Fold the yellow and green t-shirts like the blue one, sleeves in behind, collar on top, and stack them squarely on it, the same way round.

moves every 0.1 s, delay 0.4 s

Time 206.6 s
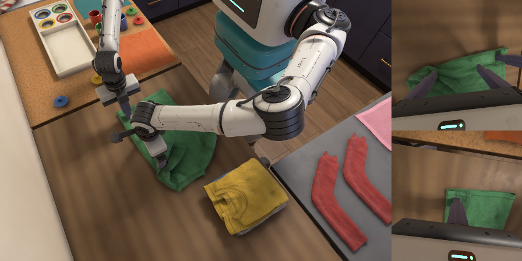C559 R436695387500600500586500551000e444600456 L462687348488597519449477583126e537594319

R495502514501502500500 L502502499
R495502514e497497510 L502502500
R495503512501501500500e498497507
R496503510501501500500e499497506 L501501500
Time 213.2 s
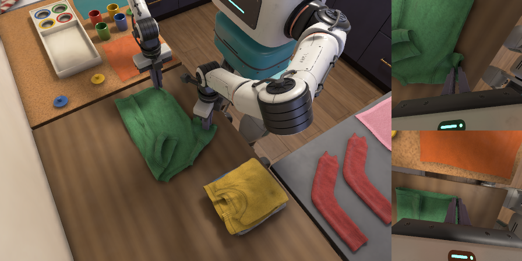C559 R461696422500600499585501553006e438591484 L509696375500600500542500591010e539589319

R498502499 L499502497
L499502498499500500490
L499502498
hold
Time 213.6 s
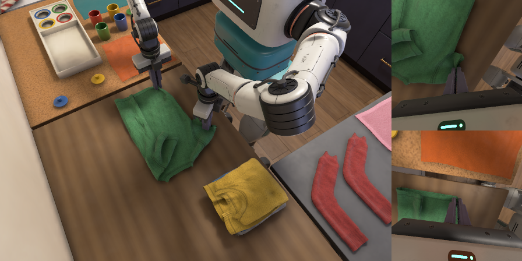C559 R460696422500600499585501553006e438591484 L508696375500600500542500591004e540589319

hold
R499499500501500498500 L499497498500501500500e501495501
R499496500502500497500e501495499 L499491498500502500500e503491500
R499492501503500496500 L498484498500504500500e507488498
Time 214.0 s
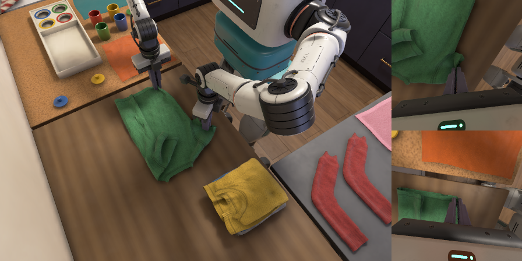C559 R460696422500600499585501553006e438591484 L508696374500600500542500591004e539589319

R500488501504500495495 L496479497500507500500e508486499
R499489501504500494500 L494478495501510499500e509488499
R499490500503500494500 L491479494502511498500e508488500
R499492500504500494500 L489481493502512497500e506493499
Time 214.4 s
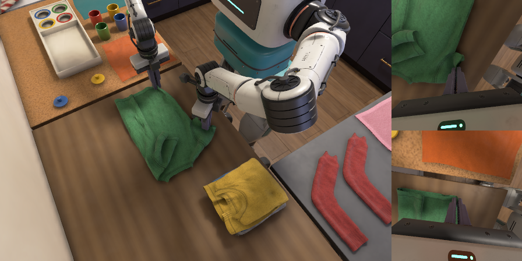C559 R460694422503600502585497553005e438590483 L508693374500600500544500590004e540587319

R499494500504500494500 L488483492502513496500e503497499
R499495499504500493500 L487485491503513496500e501499500
R498496500504500493500 L487488491503513497500
R498496499504500494500 L486490490503513497500
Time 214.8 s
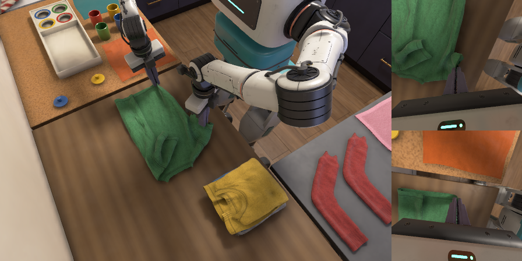C559 R459690422511599507584487552003e439589483 L504684371502600502557498582004e544581318

R498496498504500495500 L485491490503513497500
R497498499504500494500 L484492490503514497500
R496499499503500494500 L485495490504514497500
R496499498503500494500 L485497490504513498500
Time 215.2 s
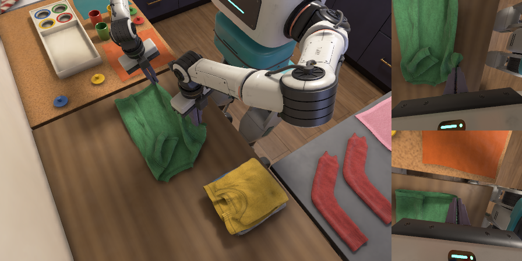C559 R459687422522597513582475551003e438591482 L499677367508600505572491569004e545581318

R497499498504500494500 L485499490504513498500
R497501498504500494500 L485502490504513498500
R496502498504500495500 L485504491504513498500
R496502498504500495500 L485506491504513499500
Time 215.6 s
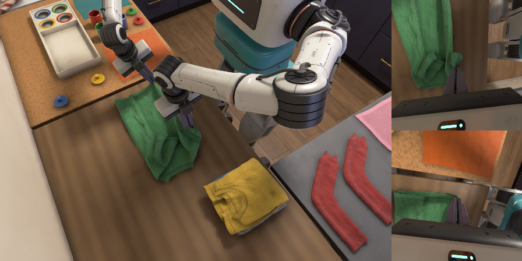C559 R457686421530594518580465549003e438593479 L492674363514599509584484552004e543583318

R496502497503500494500 L485507491504513499500
R496503498503500494500 L485509491505513498500
R496504498504500494500 L485511492505513498500
R496505498504500495500 L486513492505513499500
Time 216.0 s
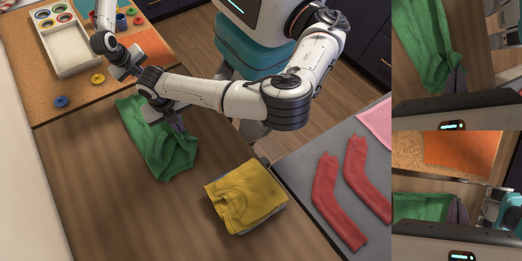C559 R456687420538589524576455547003e439597474 L485675359519597512591478534004e538587320

R497506498503500495500 L487516492505512499500
R498506498503500496500 L489516494504510499500
R498505499502500497500 L492514495503507499500
R499503500501500498500 L495511496502505500500
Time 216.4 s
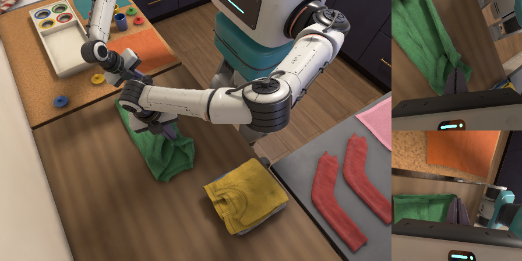C559 R454688419547584529571445544003e440602468 L479679355525596515595473513004e532593323

R499502500501500498500 L497508498501503500500
hold
R500501499 L499501500500501500500
Re501496498 L500500500
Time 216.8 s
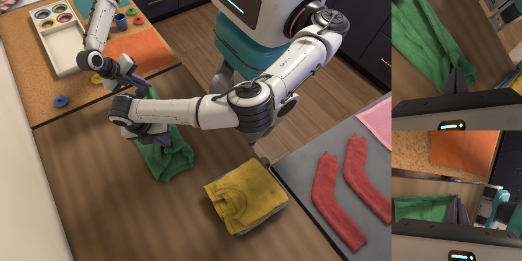C559 R453690419551580531568440542003e441607463 L475686352529594518596471499004e526600327

R500500500
hold
hold
hold
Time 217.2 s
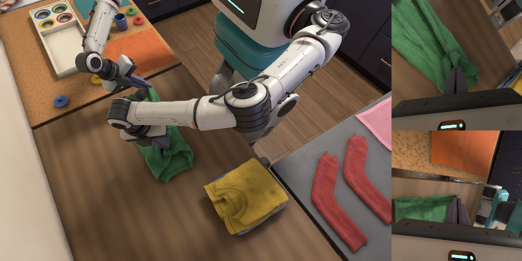C559 R453691418552579532567439541003e442608462 L474687352529594518596471496004e525602328

R500501500 L500501499
R500502500 L499503497
R499502499 L499504497
R499502499500500500515 L499504497500500500518
hold
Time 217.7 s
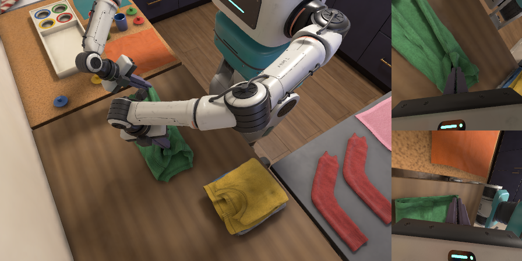C559 R453691418552579532567439542003e442607461 L474687352529594518596471496004e525601328

L500501499
hold
hold
hold
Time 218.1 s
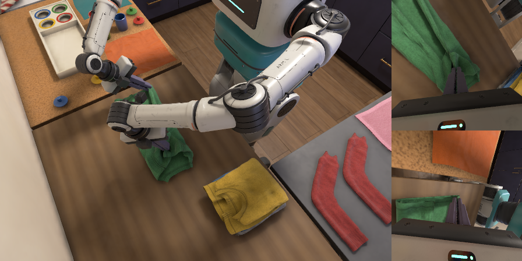C559 R453692418552579532567439542004e442608461 L473689351529594518596471496004e525603328

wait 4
R499500500
R498501499499500502500 L498500500499500501500
R497501498497500505500 L495501500498500502500
R494501497495500508500 L492501499497499504500
R493501496493500511500 L489501499496499506500
R492501495493500512500 L489501499496498507500
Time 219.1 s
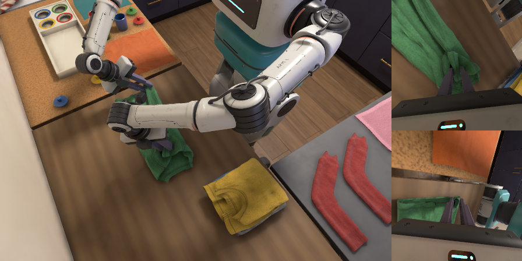C559 R452692418552579532567439541018e442608461 L474689350529594518596471496022e525603328

R491501494493500512500 L488501499496498507500
R490501494492500512500e498484513 L488501498495498507500e501491499
R490501494492500512500 L487500499495498507500
R490500494492500512500 L487499499496498507500
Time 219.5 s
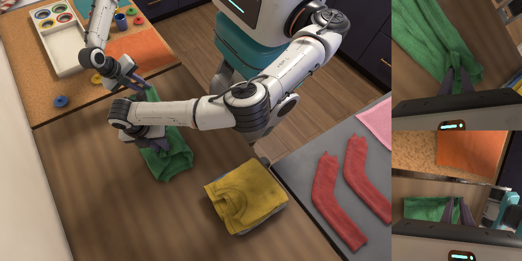C559 R450692417542587526574450545018e440604466 L470689350523596514597477498022e525601328

R489500493493500512500 L487500499496498508500
R489500493493500512500 L487500499495497508500
R490499494493501512500 L488499499496495507500
R493495496494504509500 L489495502497492504500
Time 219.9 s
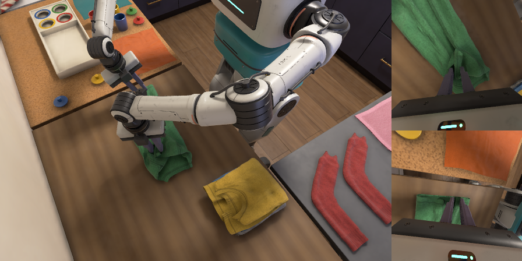C559 R446693414525595516581470550018e439597471 L465690350513599507599487503022e525599328

R495490497496507506504 L490491503499488501503
R497486498498510504500e502486503 L492486504500486500500
R498483499499513502506e502486503 L495484504500486500500
R500483499500512501500e502489503 L496484504500488501500
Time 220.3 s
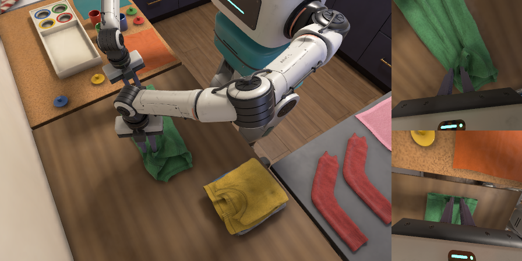C559 R441692411507600505585492552018e439592476 L459689349501600501600499508022e526596328

R500486500500510500500e502491502 L497486503500490500500
R500490500500507500500 L499491502500492500500
R500494501500505500500 L499494501500495500500
R500497500 L499497501
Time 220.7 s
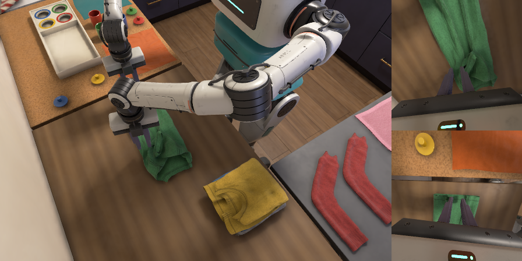C559 R440687410500600500592500539024e439587478 L456684351500600500596500528022e524593330

hold
L500500500
hold
hold
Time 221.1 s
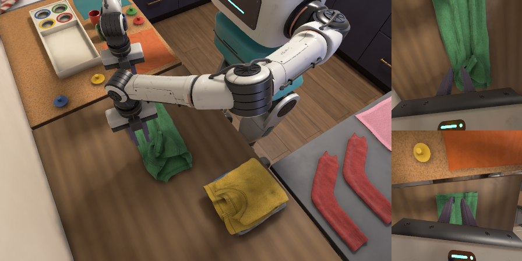C559 R440682410500600500596500527024e440584479 L455679352500600500592500539025e524591330

hold
R502499500500504500500 L504498500500502500497
R504498499500508500503 L510497499500505500492
R506498498500512500500 L516496498500509500500
R508497498500516500500 L520496497500512500488
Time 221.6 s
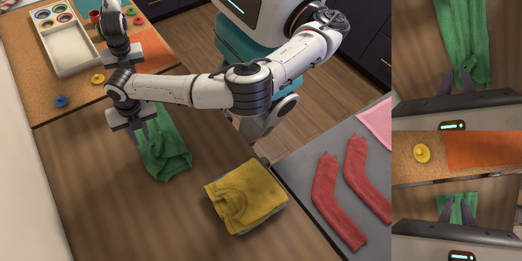C559 R440682410500600500596500527024e440584479 L455679352500600500592500539025e524591330

R509497498500518500500 L521496497500512500500
R510498498500518500505 L520497498500512500497
R509499498500517500500e502495495 L519499498500511499500
R509499498500517500500e503493494 L518499498500510499500
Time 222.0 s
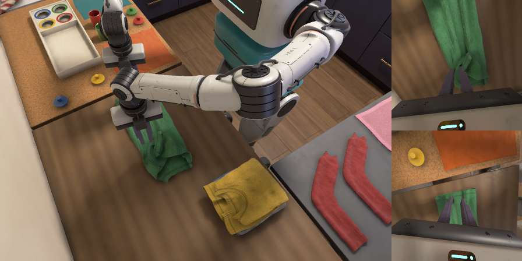C559 R442681410500600500599500513024e440583479 L460678351500600500595500530013e527589328

R510499498500518499500e503493494 L517500498500510499500
R510500498500518499506e502496495 L516502498500510500497
R510501498500518500500 L516504498500509500500
R510502498500517500503 L516505498500509499495
